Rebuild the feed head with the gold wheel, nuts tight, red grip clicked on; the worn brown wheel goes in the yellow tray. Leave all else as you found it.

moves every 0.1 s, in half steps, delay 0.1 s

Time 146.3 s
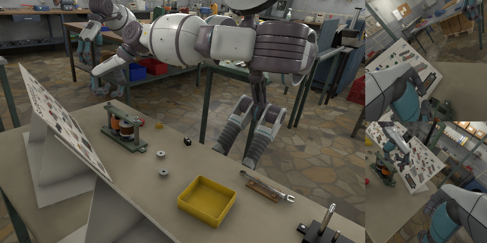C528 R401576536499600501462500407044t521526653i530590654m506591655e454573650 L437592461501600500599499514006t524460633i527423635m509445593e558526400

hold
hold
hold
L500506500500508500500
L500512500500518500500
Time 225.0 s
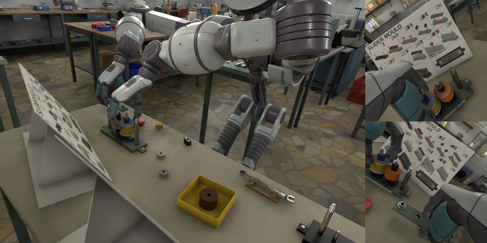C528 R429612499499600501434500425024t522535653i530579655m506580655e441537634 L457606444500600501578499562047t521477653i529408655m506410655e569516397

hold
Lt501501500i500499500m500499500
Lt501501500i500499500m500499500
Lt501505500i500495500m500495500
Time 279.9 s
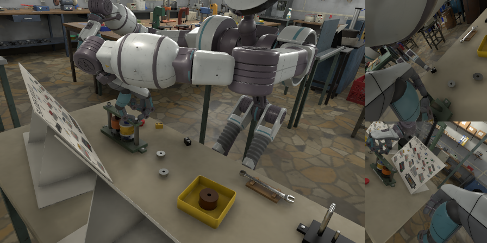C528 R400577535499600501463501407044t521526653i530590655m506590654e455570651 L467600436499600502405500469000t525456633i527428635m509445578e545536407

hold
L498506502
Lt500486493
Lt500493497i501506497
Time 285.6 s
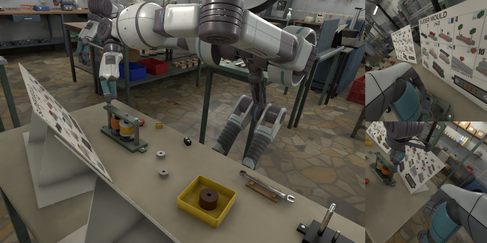C528 R400577536499600501463500407044t521526653i530590655m506590654e455571651 L438595462499600501473499596005t525460633i526424635m509445593e527518432

L502520502e496532493
Le498512498
hold
hold
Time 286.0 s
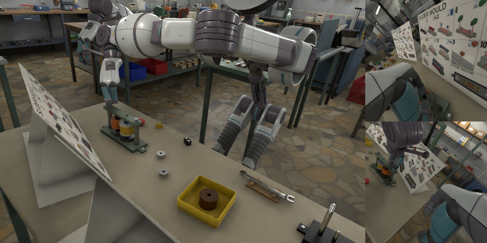C528 R400577536499600501463500407044t521526653i530590655m506590654e455571651 L438600462500600501472499596005t525460633i526424635m509445593e525525431

hold
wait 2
L501502496
hold
hold
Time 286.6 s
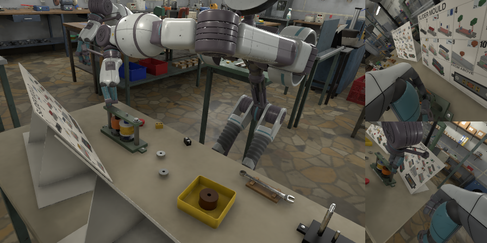C528 R400577536499600501463500407044t521526653i530590655m506590654e455571651 L438600462501600501473500596005t525460633i526424635m509445593e525525431

hold
Lt499498500i500502500
L500498500t500495500i501505500
hold
L500498502500508500500t500499500i501505500e504510491
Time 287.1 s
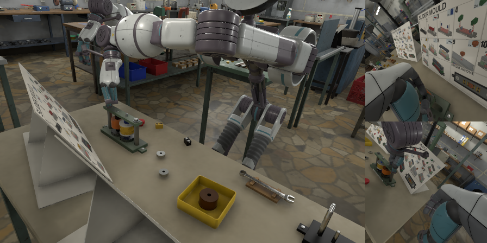C528 R400577536499600501463500407044t521526653i530590655m506590654e455571651 L438600462501600501473500596002t524458633i527426635m509445593e525525431

L500500500500548500500t500500499i500501499e524518462
L501502496500590500500t500498498i500503498m500500498e550518431
L501500496500610502500t501495497i501506496m500501496
L501498496500614502500e584516409
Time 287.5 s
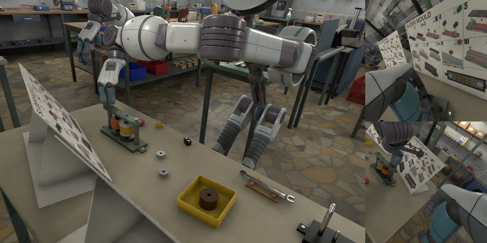C528 R400577536499600501463500407044t521526653i530590655m506590654e455571651 L438600462502600500506500600001t524457633i527427635m509445592e530528423

L499500496502616502500t501494498m500500496
L499500496502616502500t500495498i501505498m500500496e592520418
L500500498502608502500m500500496
L500500498502600502500m500500496e570526445
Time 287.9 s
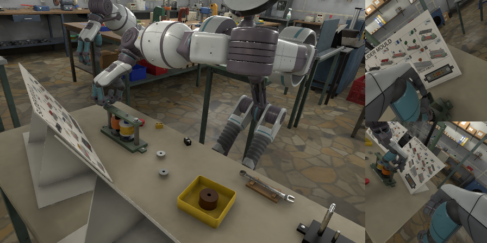C528 R400577536499600501463500407044t521526653i530590655m506590654e455571651 L438600461502600499578499562000t524456632i527428635m509446587e547531406

L498500498505590503500i501506497m500500496
L498500498505582503500
L498500498504576501500m500500496e530536477
L498500498502572502500
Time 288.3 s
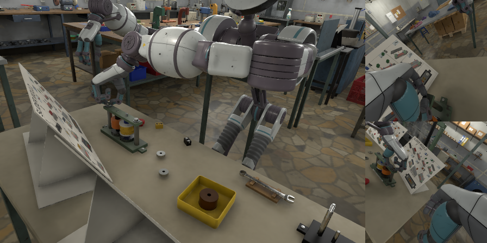C528 R400577536499600501463500407044t521526653i530590655m506590654e455571651 L437600461501600499600499493000t524456632i527428635m509446582e559538397

L498500498502570502500
L498500498502568500500m500498499
L498502498504570499500
L498502500504572499500e469544517
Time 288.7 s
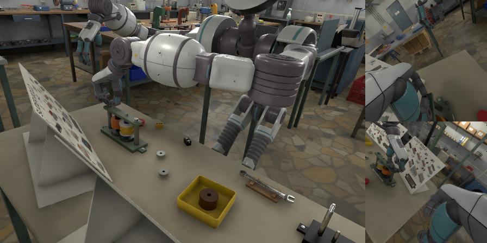C528 R400577536499600501463500407044t521526653i530590655m506590654e455571651 L437600461501600499584499445000t524456632i527428635m509445579e558549397

L498502500502578500500e453530529
L497500503500586500500
L497500503502592498500e427530556
L498502502502600498500
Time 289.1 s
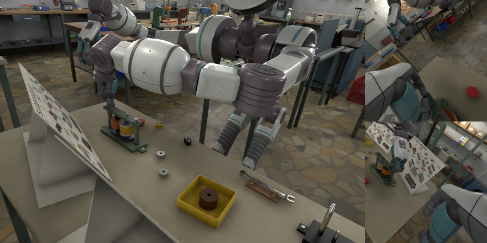C528 R400577536499600501463500407044t521526653i530590655m506590654e455570651 L437600461500600499546500411000t524456632i527428635m509444579e550554402

L498502502500606498500e403504586
L499502504500612498500e401486598
L499500504498612498500e408458601
L501500504497610497500e417450603
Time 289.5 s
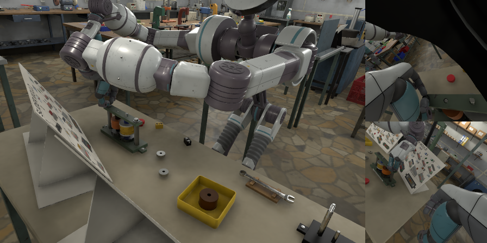C528 R400577536499600501463501407044t521526653i530590655m506590654e455570651 L436600462499600501471501404000t524456632i527428635m509444579e532556418

L501500504497588497500
L500500502497546497500
hold
L500500500498502498500
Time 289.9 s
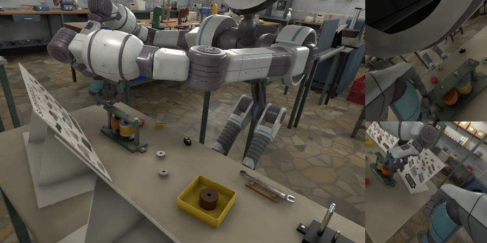C528 R400577536499600501463500407044t521526653i530590655m506590654e455570651 L437600463500600501422501437000t524456632i527428635m509444579e520550433

hold
hold
Lt501497499i501503498
Lt500499500i500501500e500486500
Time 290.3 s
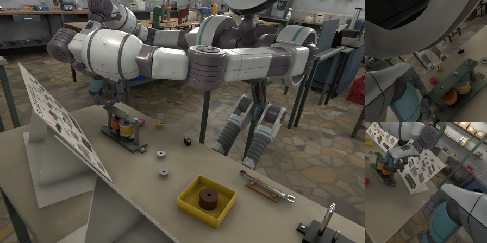C528 R400577536499600501463500407044t521526653i530590655m506590654e455570651 L437600463500600501422501438000t524456632i527428635m509444579e520550434

Lt500501500i500499500
hold
Lt500502500i500499500
Li500499500
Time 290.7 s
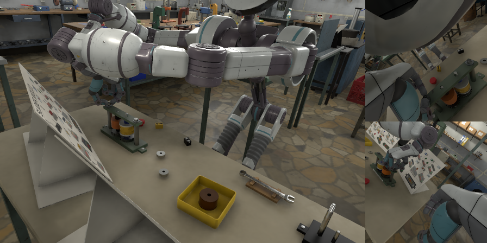C528 R400577536499600501463500407044t521526653i530590655m506590654e455571651 L437600463500600501422501438002t524458632i527426636m509444579e520548434

Lt500503500i500497500
Lt500502500i499497500
Lt500501500m500501502
Lt500500501m500501507
L500500500500480500500t500500501m500500507e509490486
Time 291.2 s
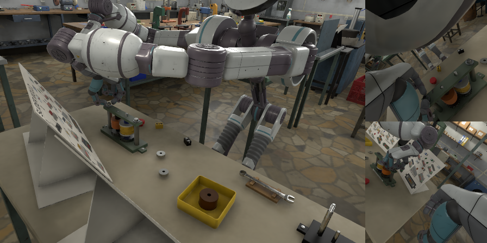C528 R400577536499600501463500407044t521526653i530590655m506590654e455571651 L437600463501600501422501438005t524460632i526423636m509445580e520548434

L500500498498438500500m500500507e536492449
L499500494498404500500m500500507
L500500492502392502500t500501500m500501506
L501498494503390503500e593510397
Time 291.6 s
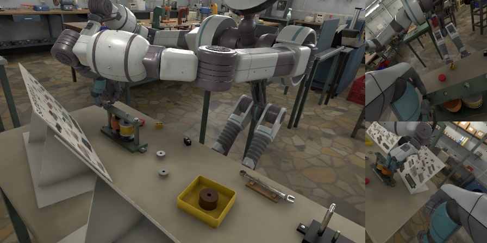C528 R400577536499600501463500407044t521526653i530590655m506590654e455571651 L436600462501600498470499405005t524460633i526423636m509445591e530549420

L501498496503390503500
L502498498503392503500e601480413
L503498497503402505500e587458433
L503498497503410505500
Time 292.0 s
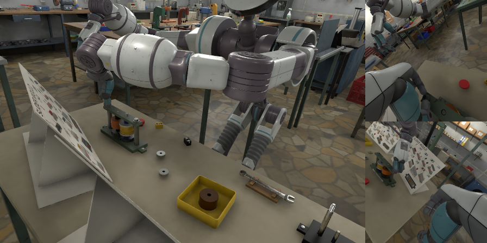C528 R400577536499600501463500407044t521526653i530590655m506590654e455571651 L436600461502600498538497407006t524460633i526423636m509446592e545546406

L504496499503420505500e558434468
L504502499503430503500
L502498500501434504500e533412499
L502500500500436502500
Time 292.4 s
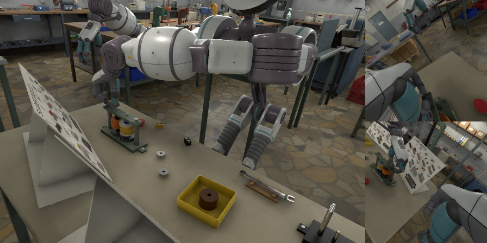C528 R400577536499600501463500407044t521526653i530590655m506590654e455571651 L437600461502600500581498442006t524461633i526423636m509446592e557532399

L502498502500440502500e510398526
L502500502500442502500e499410533
L502498500498440502500e497450521
L502500500498436502500e493502504
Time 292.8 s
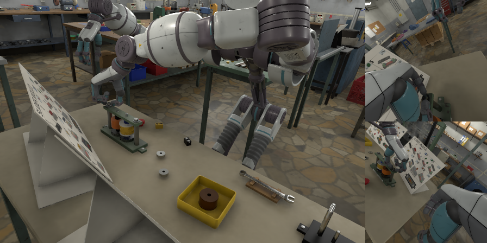C528 R400577536499600501463500407044t521526653i530590655m506590654e455570651 L437600461501600501599499488006t524461633i526423636m509446592e559511405

L502502500498430502500e483540496
L500500500498426500500e470562496
L500498502498418500500e456552512
L501500504496410501500
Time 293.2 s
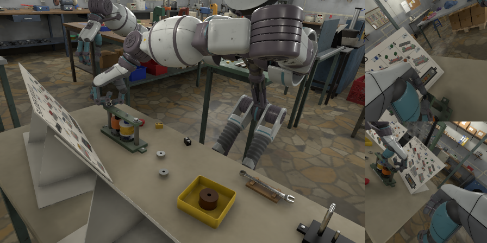C528 R400577535499600501463500407044t521526653i530590655m506590654e455571651 L438600461501600502594498534006t524461633i526423636m509446592e556519404

L501500506496400501500e426488562
L501498506496392499500
L501498504496388499500e411494586
L499500504495388497500e415532577
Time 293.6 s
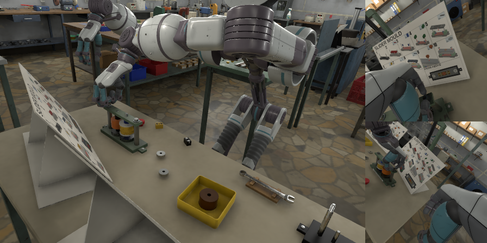C528 R400577536499600501463500407044t521526653i530590655m506590654e455570651 L438600461500600502536498593006t524461633i526423636m509446592e538521418

L499498504497388497500
L499502506497388497500
L499498504497388497500e438518578
L499502506497388497500e447484584
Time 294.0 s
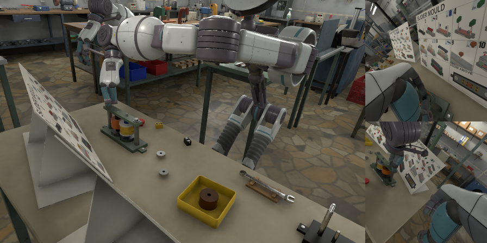C528 R400577535499600501463501407044t521526653i530590655m506590654e454571651 L438600462499600502466498594006t524461633i526423636m509446592e526529428

L497496505497408497500e463470572
L499496504498440498500e476476548
L500498500500462498500e485478534
L500502500502470498500e488450548
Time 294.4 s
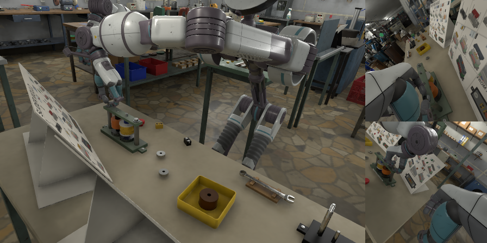C528 R400577536499600501463500407044t521526653i530590655m506590654e455570651 L438600463500600500418500557006t524461633i526423636m509446592e518524443

L500500500500470498500e490418574
L498496502500468500500e489416587
L498494502500474502500e491442570
L500496498500486500500
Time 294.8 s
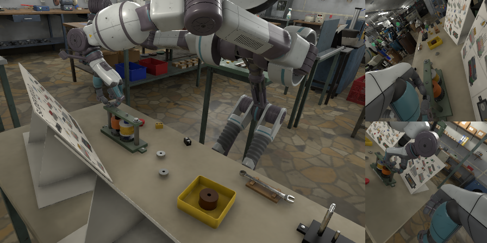C528 R400577536499600501463500407044t521526653i530590655m506590654e455571651 L437600463500600500408500538006t524461633i526423636m509446592e516509458

hold
L499502496
hold
Lt500497500i500504500
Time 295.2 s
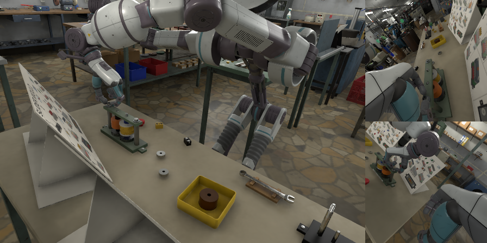C528 R400577535499600501463500407044t521526653i530590655m506590654e455571651 L438600462501600501407500536006t524461633i526423636m509446592e515509459

Lt500495500i501505500
Li501505500
Lt500496500i500501499
Lt500501500i500502499
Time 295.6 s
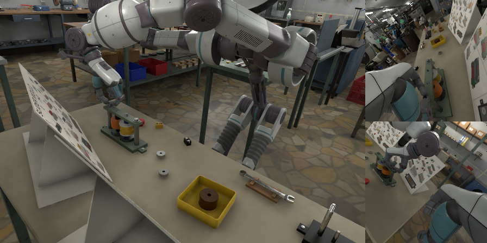C528 R400577536499600501463500407044t521526653i530590655m506590654e455571651 L438599463501600500407500537000t524457633i527427636m509446592e515509459

Lt501499499i501504498m500500498
Lt501496497i501506497m500501496
Li501506497
Lt501495498i501506498m500500496
Lm500500496
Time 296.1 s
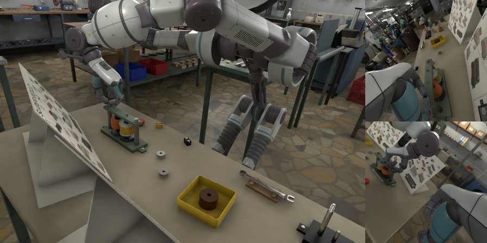C528 R400577536499600501463500407044t521526653i530590655m506590654e455571651 L438600463501600500407500537000t524456632i527428635m509446589e515509459

L500500500500518500500m500500496e506498488
L502502500500556500500i501506497m500500496e518504453
L502504498502590500500m500500496e530518417
L502502498502606500500e538538395
